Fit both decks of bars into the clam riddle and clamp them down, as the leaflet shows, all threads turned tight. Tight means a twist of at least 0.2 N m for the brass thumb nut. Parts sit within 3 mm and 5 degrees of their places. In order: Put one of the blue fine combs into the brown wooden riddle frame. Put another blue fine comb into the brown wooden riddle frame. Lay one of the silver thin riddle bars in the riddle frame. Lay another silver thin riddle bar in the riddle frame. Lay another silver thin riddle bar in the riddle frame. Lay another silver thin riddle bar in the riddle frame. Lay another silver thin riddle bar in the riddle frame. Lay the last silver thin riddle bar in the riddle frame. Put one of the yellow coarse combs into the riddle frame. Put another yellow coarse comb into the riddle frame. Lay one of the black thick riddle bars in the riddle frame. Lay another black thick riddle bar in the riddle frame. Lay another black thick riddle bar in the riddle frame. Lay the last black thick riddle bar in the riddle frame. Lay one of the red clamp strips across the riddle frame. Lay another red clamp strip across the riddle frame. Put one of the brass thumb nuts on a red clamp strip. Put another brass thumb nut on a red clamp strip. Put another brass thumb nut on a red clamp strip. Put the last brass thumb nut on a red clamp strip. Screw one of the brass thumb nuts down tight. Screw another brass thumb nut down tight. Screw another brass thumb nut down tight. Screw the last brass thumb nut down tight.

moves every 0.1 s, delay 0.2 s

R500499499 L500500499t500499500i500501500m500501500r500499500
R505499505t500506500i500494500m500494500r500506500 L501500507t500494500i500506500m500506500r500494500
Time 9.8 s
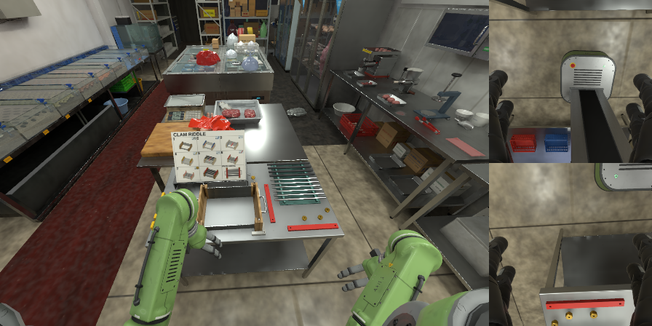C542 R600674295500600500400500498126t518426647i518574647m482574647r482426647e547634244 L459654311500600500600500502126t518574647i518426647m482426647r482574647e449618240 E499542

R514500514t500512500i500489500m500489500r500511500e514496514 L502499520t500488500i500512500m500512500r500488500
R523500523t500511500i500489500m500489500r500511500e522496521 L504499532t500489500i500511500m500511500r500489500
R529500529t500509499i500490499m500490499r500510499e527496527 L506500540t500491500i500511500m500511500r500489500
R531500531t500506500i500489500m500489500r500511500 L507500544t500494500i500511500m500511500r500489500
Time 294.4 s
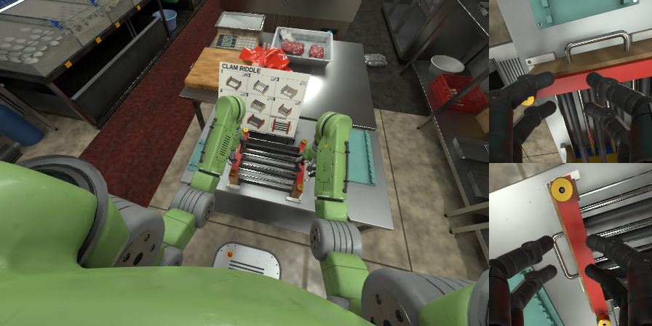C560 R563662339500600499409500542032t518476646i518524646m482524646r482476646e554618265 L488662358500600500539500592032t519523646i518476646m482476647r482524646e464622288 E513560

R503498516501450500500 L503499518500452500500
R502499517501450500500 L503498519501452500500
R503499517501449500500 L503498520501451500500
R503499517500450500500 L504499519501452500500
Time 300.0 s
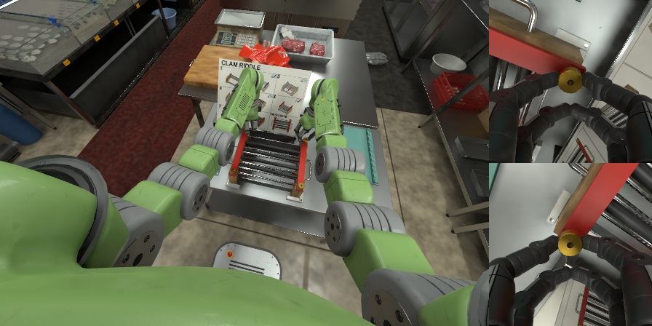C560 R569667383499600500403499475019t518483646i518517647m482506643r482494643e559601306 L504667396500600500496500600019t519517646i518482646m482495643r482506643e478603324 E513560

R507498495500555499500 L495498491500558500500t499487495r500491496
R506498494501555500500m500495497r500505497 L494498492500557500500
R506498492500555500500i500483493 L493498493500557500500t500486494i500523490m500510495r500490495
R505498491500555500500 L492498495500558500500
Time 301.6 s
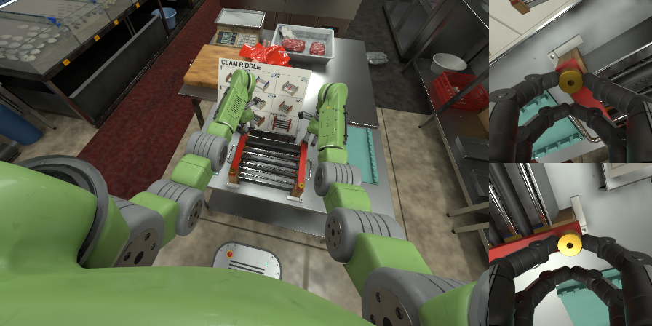C560 R574666376501600500549500587018t519483646i518517647m482506643r482494643e560611300 L497666393499600499569500428020t518518647i518482647m482493643r482507643e473603319 E513560

L498498497t500489496i500516494m500505497r500495497
R499497497 Lm500506497r500494497
Ri500483493 Lt500488496i500517494
Rt500512495 Lt500487495i500519492m500508497r500492497
Rm500495498r500505498 Lt500492497i500513496m500502500r500498500
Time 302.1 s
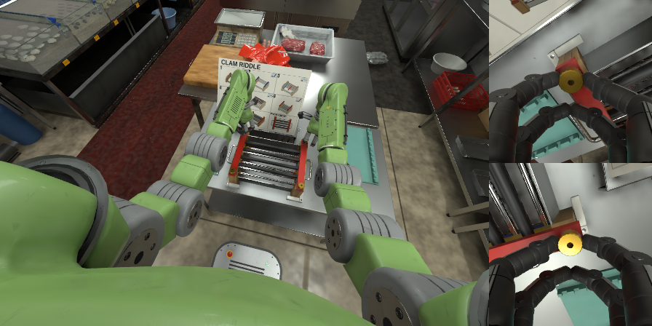C560 R574666376500600500549500587019t518483646i518517647m482506643r482494643e560611300 L496666392499600499569500428020t519518647i518482646m482494643r482507643e473603318 E513560

R499497498t500507498i500490497m500497499r500503499 Lt500495499i500507498m500501500r500499500
R499497498501499501500t500501500i500499500m500499500r500501500 L499498497501499499500t500499500i500501500m500500499r500500499
R499497499501493501500t500499500i500501500m500501500r500499500 L500498497501493499500t500501500i500499500m500499499r500501499
R500498500500483500500t500499500i500501500m500501500r500499500 L501498496500483500500t500501499i500499499
R501499502500470500500t500498499i500501499m500502499r500498499 L503499496500470500500t500502499i500499499m500498500r500502500
R501499505500456500500t500497500i500502500m500503500r500497500 L506499496500456500500t500502499i500498499m500497500r500503500
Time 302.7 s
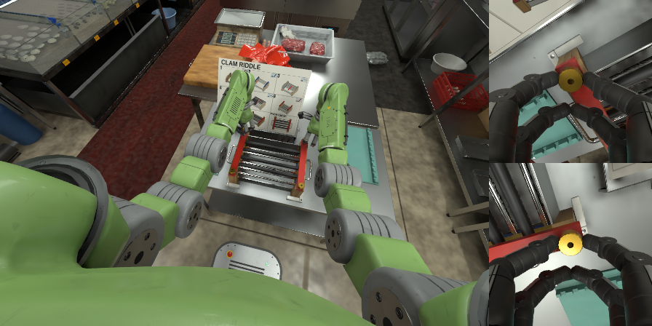C560 R574666377500600500545500589022t518482647i518519648m482507644r482493644e560611300 L497666392500600500572500431023t519519647i518481647m482493643r482508643e473604318 E513560

R500499507500448500500t500496500i500503499m500510502r500490502 L508499496500447500500t500505500i500496500m500490502r500509502
R498499507500445500500i500503499m500512503r500489503 L508499498500444500500t500503500i500497500m500488503r500511503
R496499506500445500500i500501499m500510502r500490502e499483509 L508500500500444500500t500501500i500499500m500490503r500510503
R495499505500444500500m500506502r500493502e498483508 L508499501500444500500m500493502
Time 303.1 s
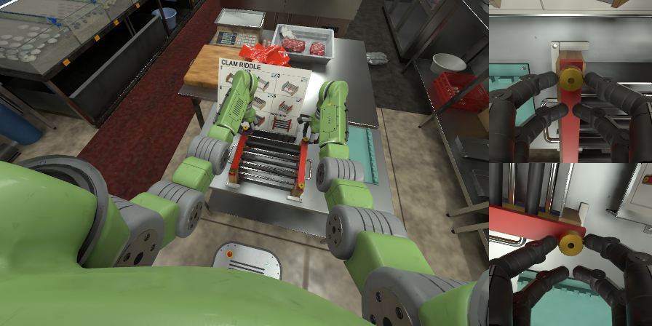C560 R574666379500600500487500599028t518478647i518522647m482511644r482489644e561607303 L499666391500600500599500485028t519523646i518478646m482489643r482512643e474606318 E513560

R494499504500444500500m500504501r500496501 L507498502500443500500r500504501
R492499502501444500500 L506499504500443500500
R491498501501445500500r500499500 L505499506500444500500
R491500499500445500500r500499500 L503499506500444500500m500499500
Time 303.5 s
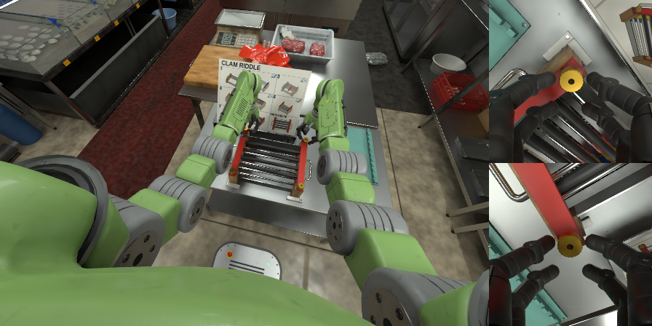C560 R572667382500600499417500556031t518477647i518523646m482521646r482478646e560602306 L503667392500600500577500564031t519524646i518477646m482478646r482521646e476607319 E513560

R491498498500444500500 L501498507501444500500
R491499495500444500500 L499498507501443500500
R492498494500445500500 L497498507500443500500
R494499492500444500500 L495499506500443500500
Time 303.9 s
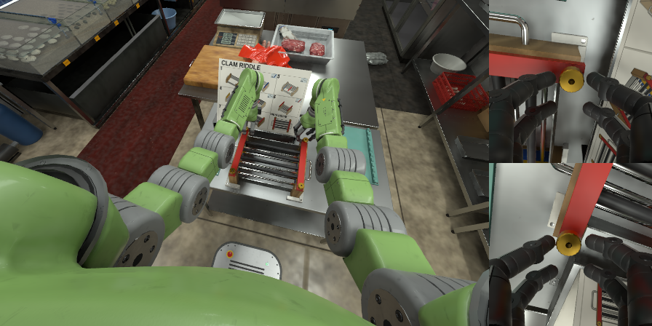C560 R568667383500600500403500476030t518477647i518523646m482523647r482477646e558601306 L504667396500600500503500600031t519524646i518477646m482477646r482523646e478605323 E513560

R495499491500444500500 L494499505501444500500
R496499490500444500500 L493499503501443500500
R497499490500444500500 L492498502500443500500
R499499490500444500500 L491499500500444500500
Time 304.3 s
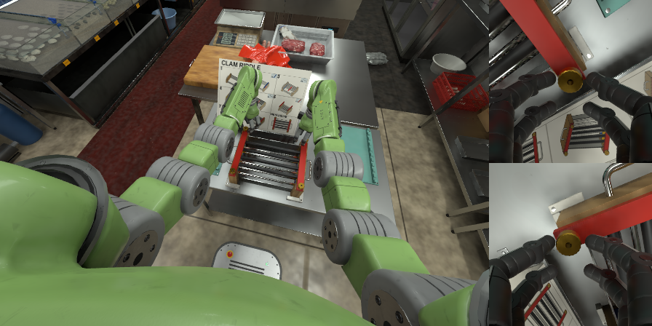C560 R565666380500600500462500408030t518477647i518523646m482523647r482477646e557602302 L502667399500600500420500560031t519524646i518477646m482477646r482523646e477602326 E513560

R501499490500445500500 L491499499500444500500
R503499490500445500500 L491499497500443500500
R505499491500445500500e502492496 L491498495500444500500e498502500
R507499492500444500500 L492499493500444500500e495509496
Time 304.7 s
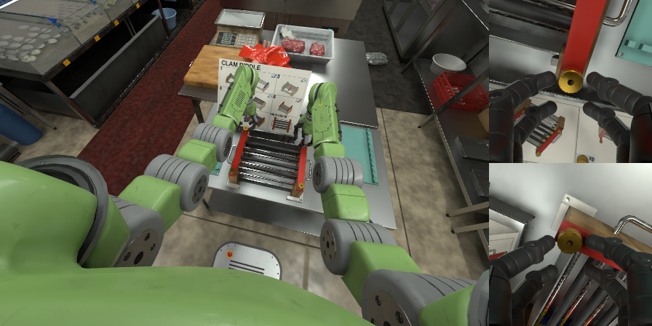C560 R565666377500600500534500406030t518477647i518523646m482523647r482477646e557603300 L499667400500600500401500490031t519524646i518477646m482477646r482523646e476603326 E513560

R507499494500444500500 L493499492501444500500
R508500495500444500500 L494500491500444500500
R508498498500448500500 L496498491500447500500
R506500499500458500500e504496504 L498499491500457500500
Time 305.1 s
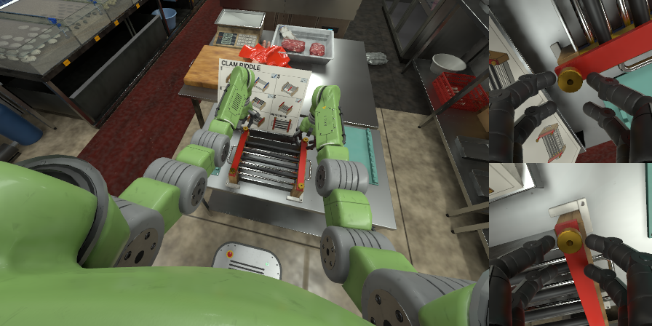C560 R568667374500600500592500462030t518477647i518523646m482523647r482477646e558601297 L496667398500600500442500419031t519524646i518477646m482477646r482523646e474608324 E513560

R504499499500471500500e503499504 L500499494500470500500e500504499
R502499499500486500500 L500499497500486500500e501497501
R501498499 L500498498
hold
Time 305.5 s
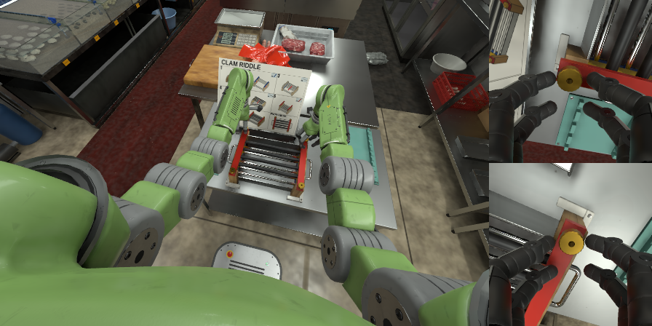C560 R571666374500600500596500526030t518477647i518523646m482523647r482477646e559598298 L495666396500600500505500400031t519524646i518477646m482477646r482523646e473611322 E513560

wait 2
L499499499
R500500499
hold
L500499499
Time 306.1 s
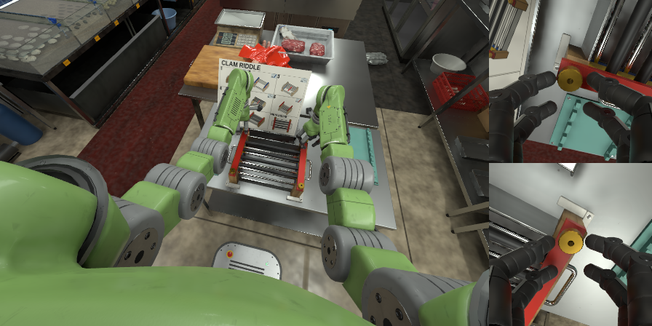C560 R571666374500600500596500527030t518477647i518523646m482523647r482477646e559599297 L495667396500600500505500400031t519524646i518477646m482477646r482523646e473611321 E513560

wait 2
Rt500503500i500498500m500498500r500502500 Lt499498500i500502500m500502500r500498500
Rt500505500i500495500m500495500r500505500 Lt499496500i500505500m500505500r500496500
Rt500505500 Lt500496500r500496500
Rt500505500i500495500m500495500r500505500 Lt500496500i500505500m500505500r500496500
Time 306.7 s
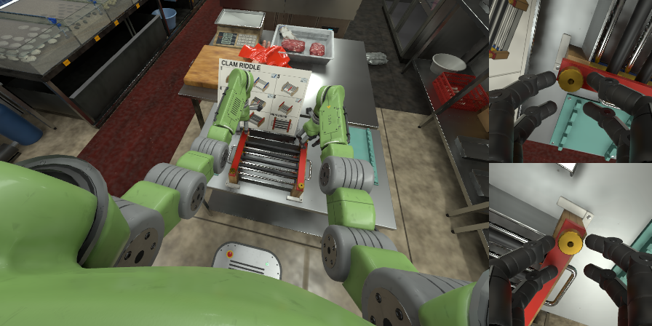C560 R571667374500600500596500527029t518478647i518523646m482522646r482477646e559599298 L495667396500600500505500400030t519523646i518477646m482477646r482522646e473611322 E513560

Rt500502500i500498500m500495500r500505500 Lt500496500i500500501m500505500r500496500
Rt500509496i500487495m500488495r500512495 Lt500497499i500505498m500504499r500496499
Rt500518491i500474488m500476488r500524488 Lt500487494i500521491m500518492r500482492
Rt500522489i500469484m500474485r500526485 Lt500478490i500533483m500529484r500471484
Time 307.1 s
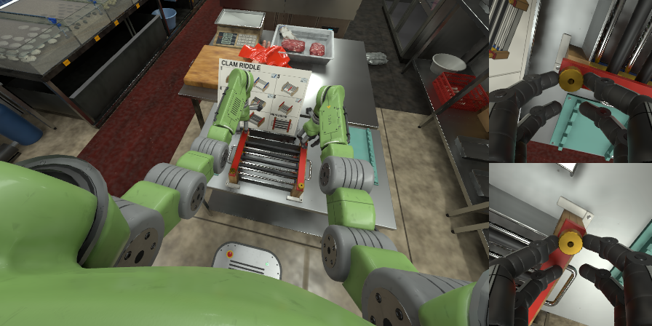C560 R571667374500600500596500527022t518482647i518519647m482516647r482483647e559599298 L495667396500600500505500400023t518519647i518480647m482483646r482517646e473611322 E513560

R499499499500501500500t500520490i500471485m500484491r500516491 L499499499500501500500t500476488i500536480m500528483r500472483
R498498498500512500500t500521491i500470486m500484492r500516492 L499498500500512500500t500475488m500522487r500478487
R496498498500527500500t500520491i500471486 L500498502500527500500i500535481m500521488r500479488
R493499499500542500500 L501499505500541500500t500477489i500534482r500479489
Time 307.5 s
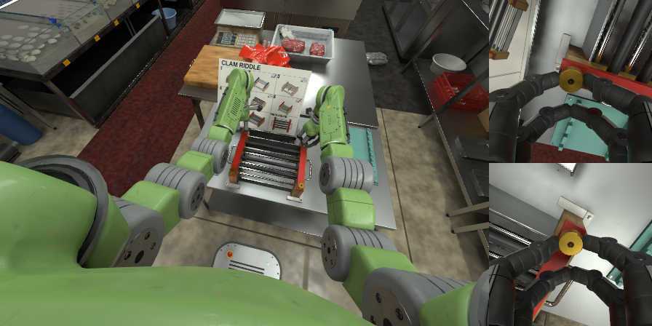C560 R571667374500600500597500524018t518484646i518518646m482505641r482495641e559599298 L495667396500600500502500400018t518517646i518483646m482495641r482505641e473611322 E513560

R492499500501552499500t500520491i500472487m500485492r500515492 L502499506500551500500m500520489r500480490
R492499501500556499500t500519492i500473488m500486493r500514493 L504498505500555500500i500533483m500519489
R492499503500556500500i500474488m500487493 L506499504500556500500t500478491i500532484m500519490r500481490
R494499504500557500500t500518492i500474489m500487494r500513494 L507499503500557500500t500479491i500531485m500518490r500482490
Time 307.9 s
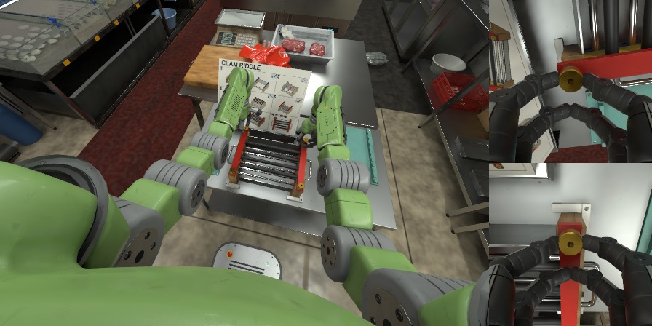C560 R568667375500600500592500460018t518484646i518517646m482505642r482495642e557602298 L496667399500600500441500419018t519517646i518483646m482495642r482505642e474606325 E513560

R495499505501557500500i500475489m500488494r500512494 L507498501501557500500t500480491i500530485m500517490r500483490
R497499506501557500500 L508499499500556499500t500481491i500529486m500516491r500485491
R499499506500557500500t500517493i500476490m500489495r500511495 L508499497500556500500t499482492i500528487m500515492r500486492
R501499506500557500500i500477490 L508499495500557500500i500527488m500514493r500487493
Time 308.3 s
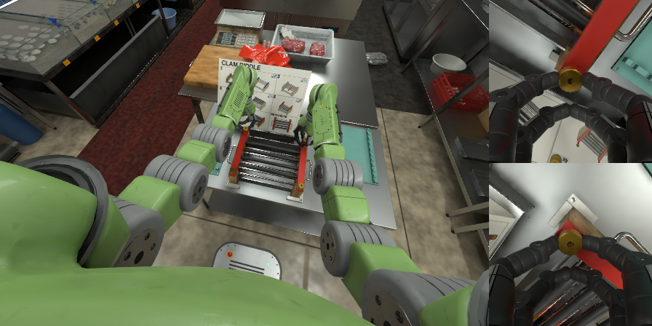C560 R565667377500600500540500408018t518484646i518517646m482505642r482494642e557604299 L499667400500600500402500480018t519517646i518483646m482495642r482505642e475603326 E513560

R502499506500557500500t501517493m500490495r500510495 L507498494500556500500t500483493
R504499505500557500500t501516493i500478491 L505498492500556500500t500483493i500526488m500513493
R505499504500557500500i500479491m500491495r500509495 L504499491501557500500r500488494
R507499502500557500500t500516494m500491496r500509496 L503499490501557500500
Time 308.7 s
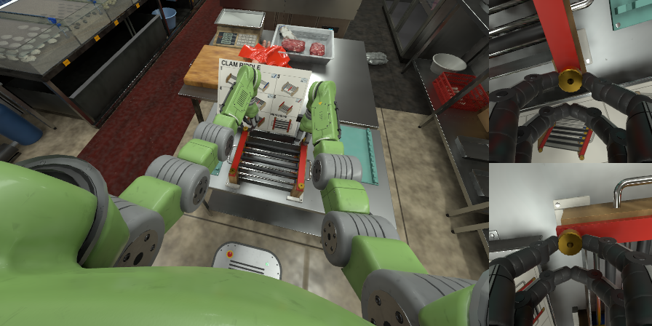C560 R566667381500600500457500410018t518483646i518517646m482506642r482494642e557603303 L503667399500600499420500560018t518517646i518482646m482495642r482505642e477601326 E513560

R508499500500557500500 L501498489500556500500t500484493i500525489m500512494
R508499499500557500500 L499499489500556500500
R508499497500557500500t501515494i499480492m500492496r500508496 L497499490500556500500r500489494e498506494
R508499495500557500500 L495498490500557500500e498505495
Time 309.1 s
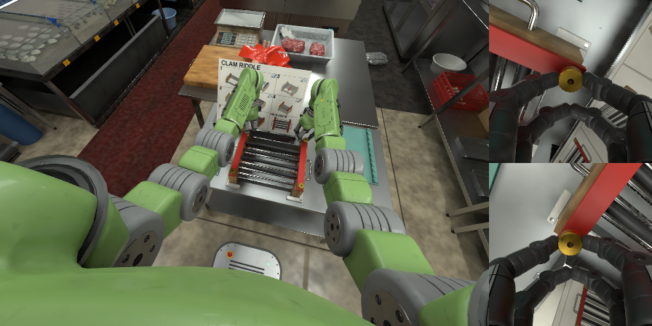C560 R568667383500600500404500473018t518483647i518517646m482506642r482494642e558602306 L504667396500600500492500600018t519517646i518482646m482495642r482505642e477604323 E513560

R507499493500557500500t500514495i499481493m500493497r500507497 L494499491500557500500t500485493e497502496
R506499492500557500500i499481493 L492499493500556500500m500511494e497500497
R505499490500557500500m500494497r500506497 L491498494500556500500e496500498
R503499490500557500500t501513495i499482493 L490498496500557500500
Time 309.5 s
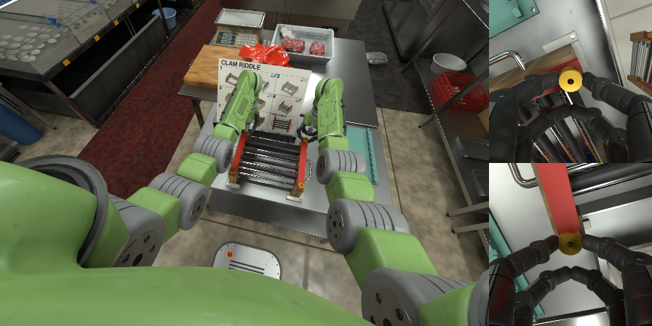C560 R572667383500600500416500555018t518483647i518518646m482506643r482494642e560603305 L503667393500600500570500572018t519517646i518482646m482495642r482506642e476607319 E513560

R501499490500556500500t501511495i499483493m500496498r500504498 L490499498500557500500t499482492i501526488m500513493r500487493
R499499489500557500500t501510496i499484494m500497499r500503499 L491499500500557500500
R497499490500556500500i499485494 L491498501500555500500i501526488m500514493r500486493
R496499491500548500500t500510496i499485494m500497499r500503499 L492498502500547500500i501527488
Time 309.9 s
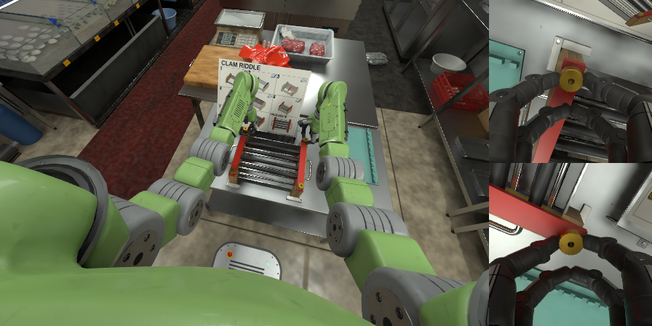C560 R574667379500600500487500599019t518484647i518518647m482506643r482494643e561608303 L499667391500600500600500495018t519517646i518483646m482495642r482506642e474607318 E513560

R496499493500538500500i499485494 L494499502501538500500i501526488
R497499495500522500500 L497498501501522500500i501526488r500487493
R498498497500508500500 L498498499500508500500
Rt500511496i499483494m500496498r500504498
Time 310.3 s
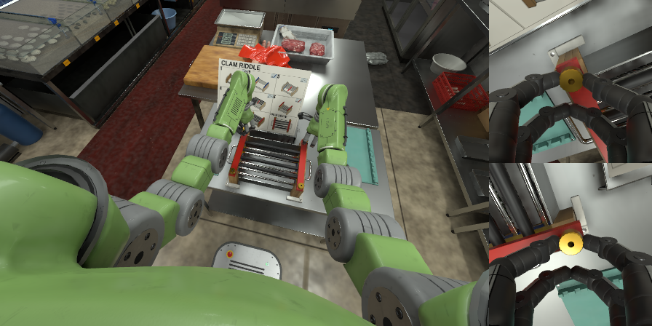C560 R573667376500600500559500581019t518483647i518518646m482506643r482493643e560613299 L496667393500600500569500428018t518517646i518483646m482495642r482506642e473605319 E513560

hold
Rt500509497i499486495 Lt500485494i501521491m500511494r500489495
R500499499500499500500t500503499i500495499m500499500r500501500 Lt500494498i500508497m500504498r500496498
R500499499500497500500t500499500i500501500m500501500r500499500 L500499498500497500500t500501500i500499500m500499500r500501500
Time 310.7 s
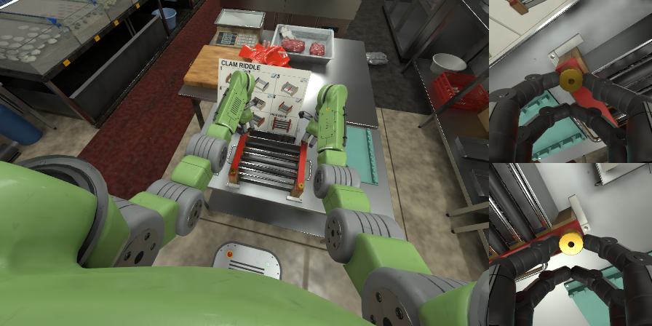C560 R573667376500600500561500579019t518484647i518519647m482506643r482494643e560613299 L496667393500600500567500426018t518517646i518483646m482495642r482506642e473605319 E513560

R500499500500488500500t500499500m500501500r500499500 L501499497500488500500t500501500m500499500r500501500
R501499502500477500500t500499500i500502500m500502500r500498500 L502499496500477500500t500501500i500499500m500499500r500501500
R502499504500462500500t500498500i500502500m500503500r500497500 L505499496500463500500t500502500i500499500m500498500r500502500
R502499506500450500500t500495500i500505500m500507501r500493501 L507499496500450500500t500503500i500497500m500497500r500504500
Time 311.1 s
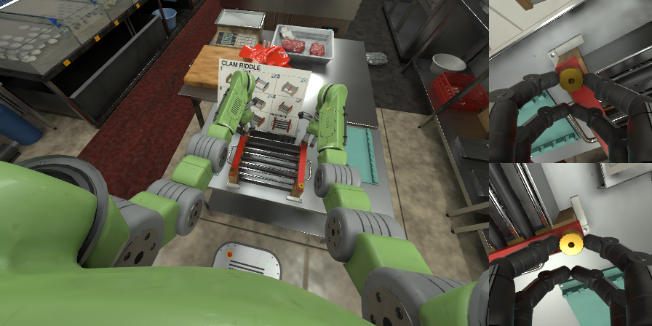C560 R574667377500600500545500589023t518482647i518521647m482508643r482492643e561611301 L497667392500600500580500439024t518520647i518480647m482493643r482508643e473605319 E513560

R500499507500444500500m500511502r500490502 L508499497501444500500t500503499m500497500r500503500
R498498507501443500500i500502500m500510503r500490503 L508499498501443500500t500501500m500491502r500508502
R496498506501443500500i500499499m500508502r500492502 L508499500500444500500m500490503r500509503
R495499505500443500500 L508499501500444500500m500490503r500509503
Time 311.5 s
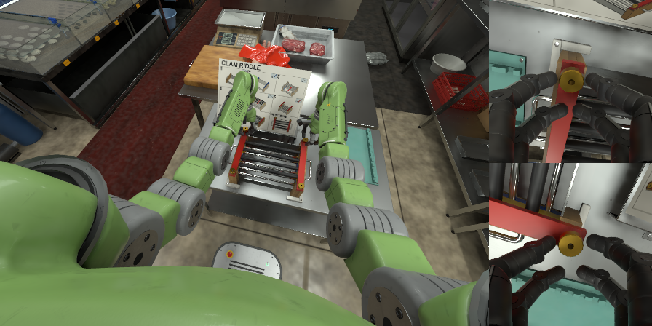C560 R574667380500600500478500598032t518477647i518525647m482516645r482484645e561608303 L500667392500600500600500504029t518523646i518478647m482490643r482511643e474607318 E513560

R494499504500444500500i500498500m500503501r500497501 L507499503500444500500r500507502
R492498503500444500500 L505499505500444500500m500496501
R492499501500443500500 L504498506500444500500
R491499500500443500500 L502499506501443500500
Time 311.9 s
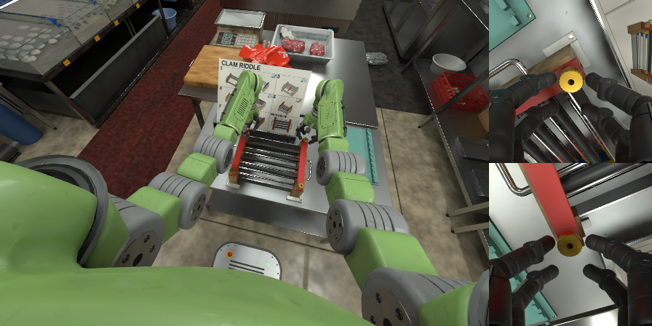C560 R572667383500600500412500548031t518477647i518523646m482522646r482478646e560604305 L503667393500600500564501577029t518523646i518478647m482479646r482521646e476607320 E513560

R491499497500443500500 L500499507501443500500r500501500
R491499495500444500500 L498498507500444500500
R492499493500444500500 L497498506500444499500
R493498492500443500500 L496499505501444500500
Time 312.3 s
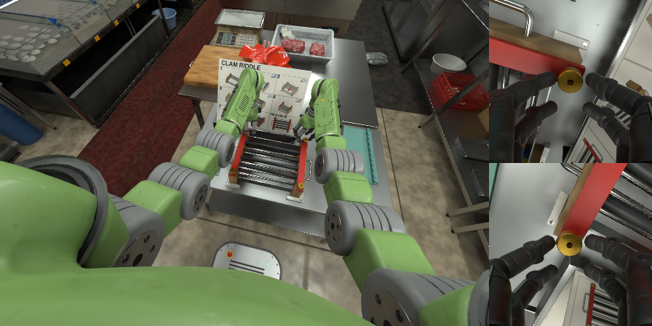C560 R568667383500600500411500455030t518477647i518523647m482523647r482477647e558602306 L504667397500600500474500596029t518523646i518478647m482478646r482523646e478604324 E513560

R494499491500443500500 L493499505501444500500
R496499491500443500500 L492498503500443500500
R498499490500443500500 L491498501500444500500
R500499489500443500500 L491499500500444500500
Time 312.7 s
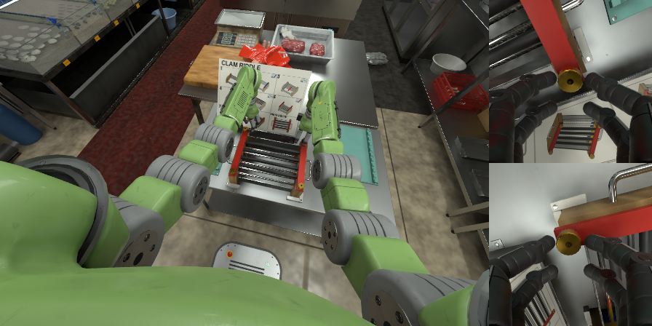C560 R565667380500600500475500403030t518477647i518523647m482523647r482477647e557604302 L502667400500600500410500544029t518523646i518478647m482478646r482523646e477602326 E513560

R502499489500444500500 L491499498500444500500
R503499491500444500500e502494495 L491499496500444500500e498501501
R505499492500443500500 L491499494500443500500e496508497
R507499493500443500500 L492499493501443500500
